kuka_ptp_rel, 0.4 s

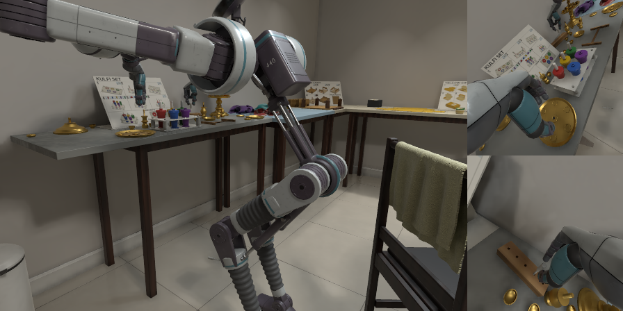R joints 135 60 -104 83 79 -53 29, 894 -457 928, 0 0 -100, 100 -1 0, 12, tips 21 35 153, 23 82 155, 9 54 93. L joints 148 68 -106 137 79 -57 38, 566 163 975, 0 0 -100, -80 60 0, 57, tips 21 -19 153, 34 -97 154, 9 -97 155. Torso joints 325. Base. Camera -550 932 1047, 60 -77 -24, -79 -61 0

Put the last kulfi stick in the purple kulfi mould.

R: PTP_REL {A1 -0.54, A2 -0.04, A3 0.35, A4 -0.02, A5 -0.37, A6 0.19, A7 0.17}
R: GRIP(1.8)
R: SET_thumb({thumb_x 0.2, thumb_y 3.9, thumb_z 0.0})
R: SET_index({index_x 1.2, index_y -4.8, index_z 0.1})
L: PTP_REL {A1 0.20, A2 0.02, A3 0.14, A4 -0.06, A5 0.28, A6 -0.11, A7 -0.13}
SET_torso({t1 -2.0})
